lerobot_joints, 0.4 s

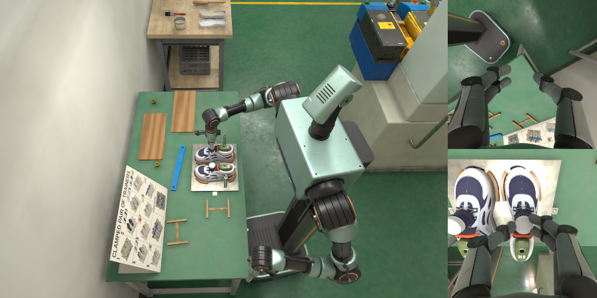R joints -16 41 114 39 -92 113, 341 -383 993, 0 0 -100, -12 -99 0, 20, tips 0 -18 145, 12 18 146, -12 19 146. L joints -23 22 134 22 -109 -121, 284 282 1032, 0 0 -100, 74 68 0, 36, tips 0 27 146, 12 -26 147, -12 -26 146. Torso joints 928. Base. Camera 479 488 2323, -12 -53 -84, -98 20 2
{"right_j1.pos": -16.4, "right_j2.pos": 41.4, "right_j3.pos": 114.4, "right_j4.pos": 39.2, "right_j5.pos": -92.5, "right_j6.pos": 112.9, "right_grip.pos": 16, "right_thumb_x.pos": 0.0, "right_thumb_y.pos": -18.3, "right_thumb_z.pos": 144.9, "right_index_x.pos": 11.5, "right_index_y.pos": 18.3, "right_index_z.pos": 146.4, "right_middle_x.pos": -11.5, "right_middle_y.pos": 19.5, "right_middle_z.pos": 146.3, "left_j1.pos": -22.6, "left_j2.pos": 21.9, "left_j3.pos": 134.1, "left_j4.pos": 21.6, "left_j5.pos": -108.5, "left_j6.pos": -121.5, "left_grip.pos": 29, "left_thumb_x.pos": 0.0, "left_thumb_y.pos": 26.9, "left_thumb_z.pos": 145.8, "left_index_x.pos": 11.5, "left_index_y.pos": -26.4, "left_index_z.pos": 146.6, "left_middle_x.pos": -11.5, "left_middle_y.pos": -26.3, "left_middle_z.pos": 146.3, "t1.pos": 928.3, "forward.pos": 0.0, "left.pos": 0.0, "turn_left.pos": 0.0}

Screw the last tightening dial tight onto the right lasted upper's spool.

{"right_j1.pos": -16.3, "right_j2.pos": 41.3, "right_j3.pos": 114.4, "right_j4.pos": 39.1, "right_j5.pos": -92.7, "right_j6.pos": 126.6, "right_grip.pos": 4, "right_thumb_x.pos": 0.0, "right_thumb_y.pos": 12.7, "right_thumb_z.pos": 128.9, "right_index_x.pos": 11.5, "right_index_y.pos": -8.2, "right_index_z.pos": 134.5, "right_middle_x.pos": -11.5, "right_middle_y.pos": -7.6, "right_middle_z.pos": 134.3, "left_j1.pos": -22.7, "left_j2.pos": 22.1, "left_j3.pos": 134.2, "left_j4.pos": 21.7, "left_j5.pos": -108.4, "left_j6.pos": -121.3, "left_grip.pos": 29, "left_thumb_x.pos": 0.0, "left_thumb_y.pos": 26.9, "left_thumb_z.pos": 145.9, "left_index_x.pos": 11.5, "left_index_y.pos": -27.0, "left_index_z.pos": 147.1, "left_middle_x.pos": -11.5, "left_middle_y.pos": -27.2, "left_middle_z.pos": 146.2, "t1.pos": 928.3, "forward.pos": 0.0, "left.pos": 0.0, "turn_left.pos": 0.0}
